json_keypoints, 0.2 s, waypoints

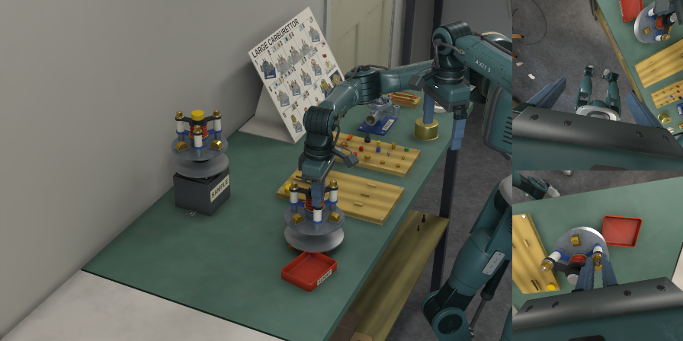R 556 -62 169, 0 0 -100, 63 78 0, 14. L 340 93 393, 0 0 -100, 0 -100 0, 110. Base. Camera 1136 1393 1198, -24 -82 -52, -96 29 -2
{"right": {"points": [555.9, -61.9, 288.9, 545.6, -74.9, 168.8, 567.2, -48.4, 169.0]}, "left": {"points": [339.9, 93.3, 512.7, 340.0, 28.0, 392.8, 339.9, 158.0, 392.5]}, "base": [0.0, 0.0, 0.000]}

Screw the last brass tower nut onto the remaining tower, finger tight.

{"right": {"points": [556.7, -60.6, 288.9, 535.4, -86.3, 169.0, 577.2, -35.0, 168.8]}, "left": {"points": [339.8, 93.4, 512.6, 339.9, 28.1, 392.8, 339.9, 158.1, 392.5]}}
